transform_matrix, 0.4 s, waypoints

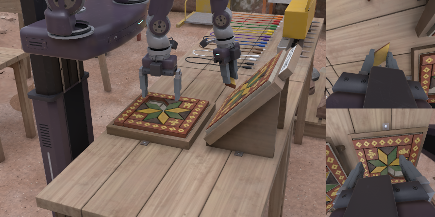R 282 -75 140, 0 1 -100, -100 -10 0, 94. L 418 243 85, 17 2 -99, -38 -92 -9, 33. Base. Camera 767 -1190 711, -35 82 -45, 92 38 -3
right matrix: 0.100 -0.995 0.003 0.282 -0.995 -0.100 0.009 -0.075 -0.009 -0.003 -1.000 0.140; gripper: 0.094
left matrix: 0.908 -0.385 0.166 0.418 -0.393 -0.919 0.024 0.243 0.143 -0.087 -0.986 0.085; gripper: 0.033
base: 0.000 0.000 0.000

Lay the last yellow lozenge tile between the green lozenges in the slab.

right matrix: -0.518 -0.855 0.004 0.301 -0.855 0.518 -0.003 -0.155 0.000 -0.005 -1.000 0.170
left matrix: 0.825 -0.538 0.170 0.338 -0.543 -0.840 -0.024 0.150 0.156 -0.072 -0.985 0.082; gripper: 0.000
